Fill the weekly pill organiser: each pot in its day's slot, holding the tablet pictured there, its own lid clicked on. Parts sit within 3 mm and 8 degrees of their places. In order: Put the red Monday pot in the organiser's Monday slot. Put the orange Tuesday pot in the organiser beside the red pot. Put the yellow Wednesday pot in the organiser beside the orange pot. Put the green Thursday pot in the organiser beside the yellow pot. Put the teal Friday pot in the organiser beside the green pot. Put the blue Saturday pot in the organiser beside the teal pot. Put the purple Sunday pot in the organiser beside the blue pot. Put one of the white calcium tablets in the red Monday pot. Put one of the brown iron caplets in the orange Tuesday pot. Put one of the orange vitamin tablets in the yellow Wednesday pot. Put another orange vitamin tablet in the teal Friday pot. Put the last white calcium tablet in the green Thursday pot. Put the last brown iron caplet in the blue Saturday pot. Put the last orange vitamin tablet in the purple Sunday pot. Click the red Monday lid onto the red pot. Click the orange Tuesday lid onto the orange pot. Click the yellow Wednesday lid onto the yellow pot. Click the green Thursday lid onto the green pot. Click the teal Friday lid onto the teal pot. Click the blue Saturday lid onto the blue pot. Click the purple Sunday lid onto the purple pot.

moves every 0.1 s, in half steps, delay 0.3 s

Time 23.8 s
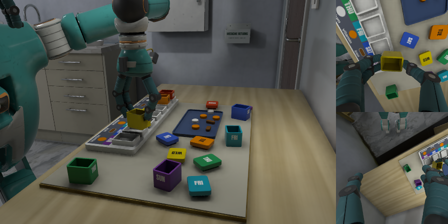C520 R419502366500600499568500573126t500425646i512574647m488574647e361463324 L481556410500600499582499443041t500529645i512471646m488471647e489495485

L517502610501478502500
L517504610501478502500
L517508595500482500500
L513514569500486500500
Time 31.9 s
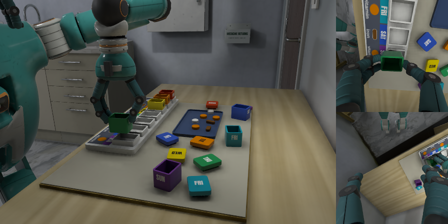C520 R419502366500600499568500573126t500425646i512574647m488574647e361463324 L471557407500600500597500476041t500529645i512471646m488471646e491495476

L538502605502504499500
L534504592500504500500
L525508568
L516508539
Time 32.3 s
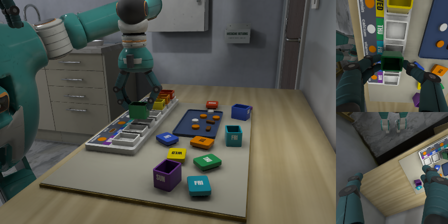C520 R419502366500600499568500573126t500425646i512574647m488574647e361462324 L480558430500600500596500474041t500529645i512471646m488471646e482495502

L507504515
hold
L500500500
hold
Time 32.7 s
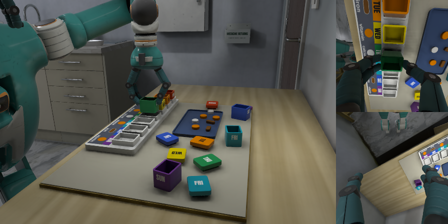C520 R419502366500600499568500573126t500425646i512574647m488574647e361462324 L485559443500600499596500472041t500529645i512471646m488471646e472494516

hold
L502504499
L502508499500502500500
L501512502
L501512502
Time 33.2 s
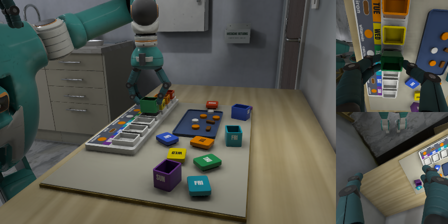C520 R419502366500600499568500573126t500425646i512574647m488574647e361462324 L485559443500600500596500472041t500529645i512471646m488471646e472494516

L500512500
L499512498
L500512500
L500510500
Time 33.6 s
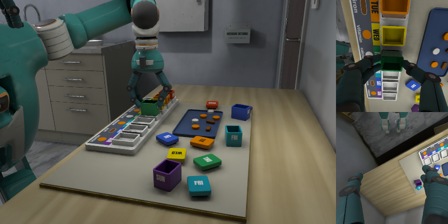C520 R419502366500600499568500573126t500425646i512574647m488574647e361462324 L485561443500600500596500471041t500529645i512471646m488471646e472494516

L500508500
hold
hold
hold
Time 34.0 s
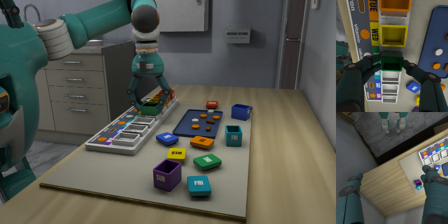C520 R419502366500600499568500573126t500425646i512574647m488574647e361462324 L485564443500600500596500471041t500529645i512471646m488471646e472494516

Lt500490498i500508499m500508499
L500500500t500499500i500501500m500501500
Lt500501500i500499500m500499500
Lt500502500i500497500m500497500
L500498500t500503500i500496500m500496500
L500494500t500506500i500494500m500494500
L502476499
L507458496500506500500
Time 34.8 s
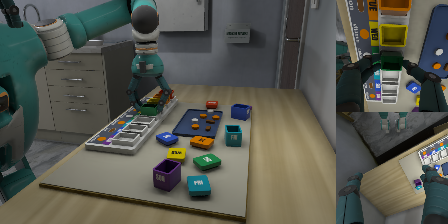C520 R419502366500600499568500573126t500425646i512574647m488574647e361462324 L485564443500600500596500471045t500532645i512469647m488469647e472494516

L533458477501524502500t500502500
L560468457500546500500
L575482446502558499500
L579492444502560499500
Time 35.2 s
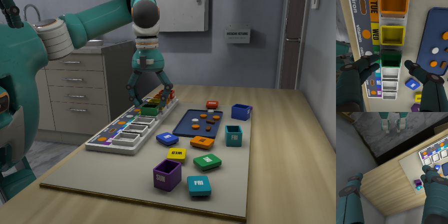C520 R419502366500600499568500573126t500425646i512574647m488574647e361462324 L485559443500600499595499470056t500537645i512464647m488464647e472494516

L579498444500560500500e540506433
L579500443499562498500e536506433
L579498443499562498500e534508427
L579500444499560498500e530508426
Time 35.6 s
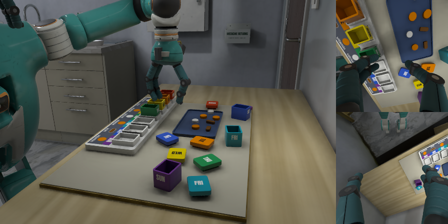C520 R419502366500600499568500573126t500425646i512574647m488574647e361462324 L500555432500600501577501436057t500538645i512463647m488463647e481496504

L581500444499560498500e527512423
L581502442499562498500e523514418
L579508443498562499500
L574514448498556499500
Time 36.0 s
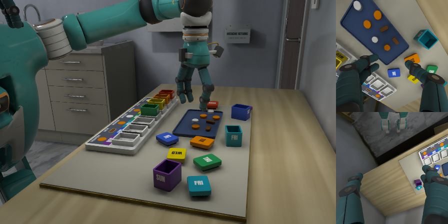C520 R419502366500600499568500573126t500425646i512574647m488574647e361463324 L517555420499600501542501409057t500538645i512463647m488463647e488497488

L550526466499538498500
L524532484499518496500
L507524496499506496500
hold
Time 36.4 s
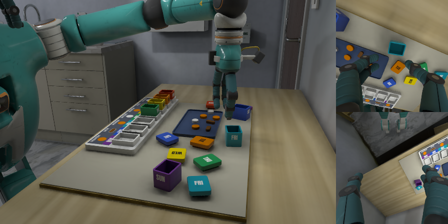C520 R419502366500600499568500573126t500425646i512574647m488574647e361462324 L534556408499600500499500400057t500538645i512463647m488463647e493501469

hold
hold
L501518502
L501534504
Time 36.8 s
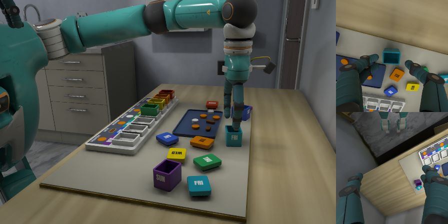C520 R419502367500600499568500573126t500425646i512574647m488574647e361463324 L537561406500600500491500400057t500538645i512463647m488463647e493504466

L501536502
L500528500
L500516500
L500506500
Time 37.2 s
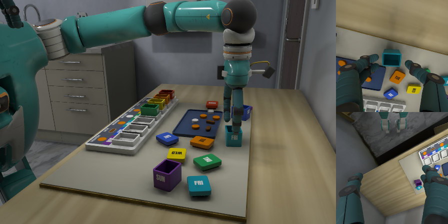C520 R419502366500600499568500573126t500425646i512574647m488574647e361463324 L537565407500600500491500400057t500538645i512463647m488463647e493505467

hold
hold
Lt500496500i500504500m500504500
Lt500495500i500505500m500505500
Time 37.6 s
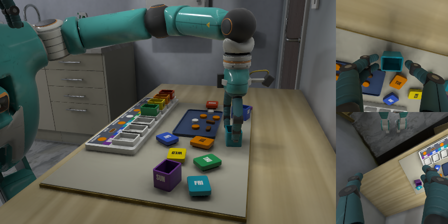C520 R419502366500600499568500573126t500425646i512574647m488574647e361463324 L537568407500600500491500400057t500538645i512463647m488463647e494507467

Lt500495500i500505500m500505500
Lt500495500i500505500m500505500
Lt500495500i500505500m500505500
Lt500495500i500505500m500505500
Lt500499500i500501500m500501500
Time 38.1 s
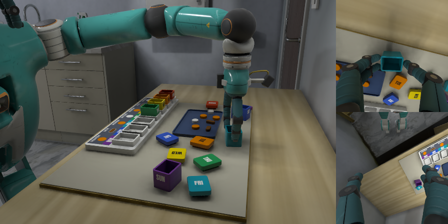C520 R419502366500600499568500573126t500425646i512574647m488574647e361463324 L537568407500600500491500400048t500533645i512468647m488468647e494507467

Lt500493499i500505499m500505499
Lt500486496i500510497m500510497
Lt500482494i500514496m500514496
L500496500
L496476501500498500500t500482495i500514497m500515497
L487456506500492500500
L457450517500472500500
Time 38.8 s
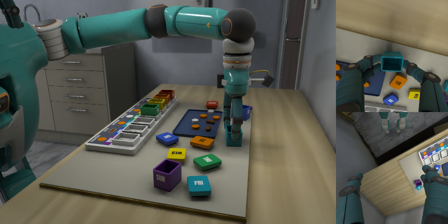C520 R419502366500600499568500573126t500425646i512574647m488574647e361463324 L537568407500600500491500400041t500529645i512471646m488471646e494507467

L428458530501450502500
L411474538501438502500
L405490539501432502500
L403500540501430502500
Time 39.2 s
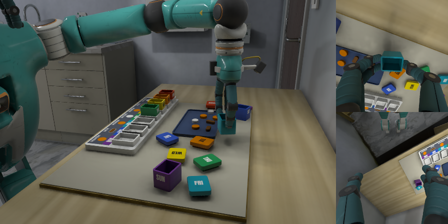C520 R419502366500600499568500573126t500425646i512574647m488574647e361463324 L531560409501600500505500400041t500529645i512471646m488471647e493503471

L404502542501430502500
L402502540501432502500
L402502540501432502500
L403504540501430502500
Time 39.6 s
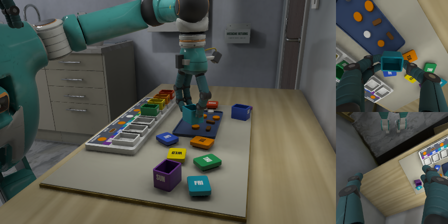C520 R419502366500600499568500573126t500425646i512574647m488574647e361463324 L511557417501600500552499415041t500529645i512471646m488471647e489499487

L407504539501432502500
L426506531499448502500
L450508520499464502500
L476506509501480502500
